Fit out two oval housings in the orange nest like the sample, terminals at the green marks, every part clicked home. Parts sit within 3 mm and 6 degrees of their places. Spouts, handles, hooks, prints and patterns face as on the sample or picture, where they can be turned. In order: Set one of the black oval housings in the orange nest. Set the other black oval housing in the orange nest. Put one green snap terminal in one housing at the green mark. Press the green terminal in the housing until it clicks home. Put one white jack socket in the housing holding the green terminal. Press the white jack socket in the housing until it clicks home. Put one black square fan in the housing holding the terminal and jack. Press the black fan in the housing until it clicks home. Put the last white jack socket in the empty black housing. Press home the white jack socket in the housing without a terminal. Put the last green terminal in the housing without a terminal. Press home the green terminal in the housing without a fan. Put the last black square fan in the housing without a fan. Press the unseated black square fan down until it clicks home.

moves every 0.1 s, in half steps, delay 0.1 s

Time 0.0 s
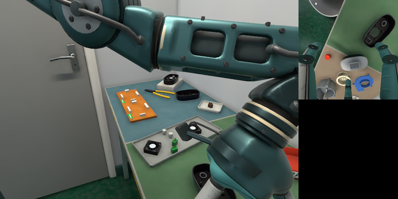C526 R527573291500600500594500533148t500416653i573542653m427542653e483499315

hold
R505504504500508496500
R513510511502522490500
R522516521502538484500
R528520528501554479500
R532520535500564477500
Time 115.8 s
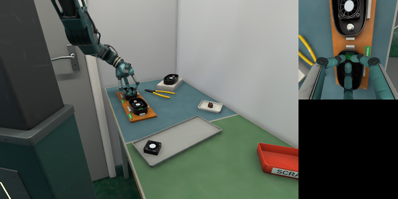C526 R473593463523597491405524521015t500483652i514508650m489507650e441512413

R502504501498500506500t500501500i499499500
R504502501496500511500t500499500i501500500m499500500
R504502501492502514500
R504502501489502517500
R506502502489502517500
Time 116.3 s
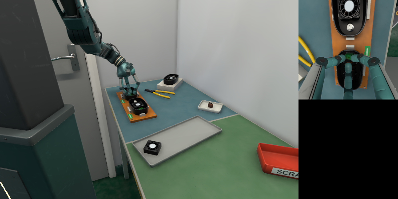C526 R473593463517598488404519520016t500482651i515509651m488507650e443511414

R504502500492500516500
R503502499496500511500
hold
Ri499500499
R500502500
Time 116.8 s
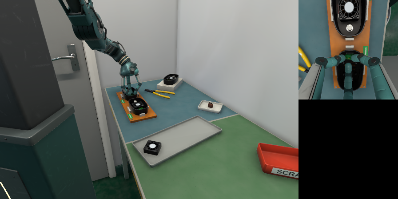C526 R474593463506598482402509520017t500482651i516509651m488507650e446508419

Rt500499501i501501501m496502502
Rt500502500i497498500m500500501
Rt500503499i495497499m503499500
hold
Rt500504499m503498499
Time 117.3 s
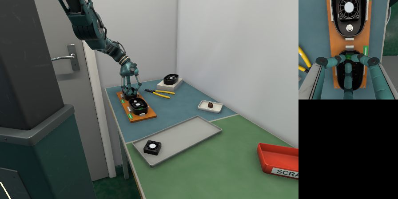C526 R474593463506598482402509520016t500483651i515509651m488507650e446508419

Rt500503499
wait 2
R500502500501500496500
R498500499503500493500
R496500499504500489500
R496500499505500487500t500503499i495497497m501499499
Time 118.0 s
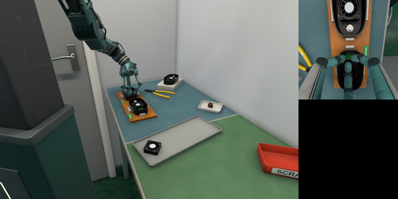C526 R474593463508598483403511520014t500483651i515509651m490506650e445509418

R496500499506500485500
R496498499505500487500i496497498
R496498500504500489500
R498500499504500491500
R498502499502500494500t500501500i499499500m500500501
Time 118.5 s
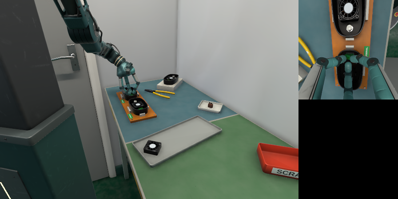C526 R473592463519597487405521521010t500485650i512507650m491505649e442510415

Ri500500501m498501501
Ri499499500m499500501
hold
Ri498499499m501500500
R502500501499500502500t500499500i500500499m499501500
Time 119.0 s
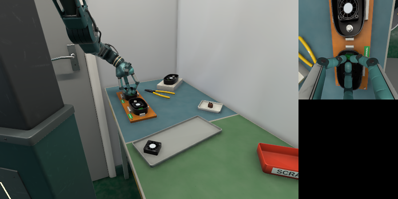C526 R473592463521597488405524521010t500486651i512507651m490506650e442511415

R502500501498500506500t500496501i504502501m494503501
R503500503496502511500t500494501i506504502m492505502
R503502503495502513500t500494501m493504502
R503502503494500515500t500496501
R503502503495500513500i502501501
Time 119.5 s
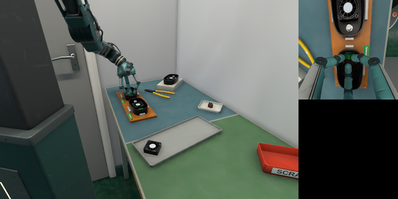C526 R473592463515598485404518521022t500480652i517510652m484509652e443509417

R502502501497500507500
R500504500
hold
hold
Rt500501500
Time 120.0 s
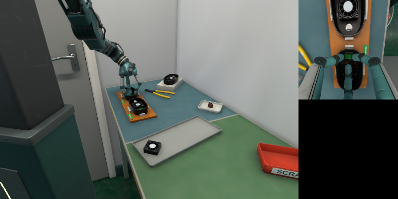C526 R473593463509598483403513521026t500478652i518510653m482510652e445508419

R498502499
R496500499
hold
R496498499
R496498499
R496498499
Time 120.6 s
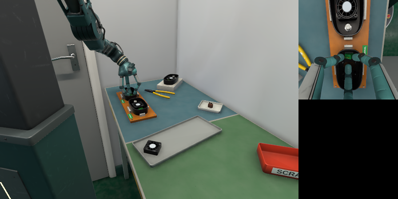C526 R472593463509598483403513521025t500479652i518511653m482510652e445508418

R498498499
hold
hold
R501500498499500504500i499500500
R503500499496502505500t500504499i495497498m504498499
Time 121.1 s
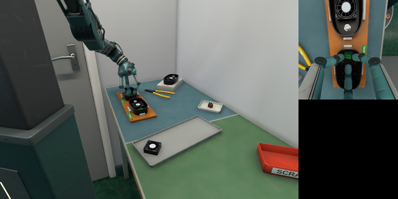C526 R472592463509598483403513521025t500479652i518511653m482510652e444509418

R504502500495502507500t500506498i492496497m507496497
R504502501497500507500
R502504501t500499500i503501501m498501501
R500504500499500504500t500498502i504502502
R500504500i504502502
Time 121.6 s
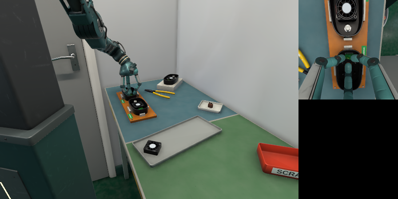C526 R473593463504598480403508521019t500481652i515509652m486508651e446507420

R500504500t500499501i502501501
hold
Ri499500499
Rt500499500
hold
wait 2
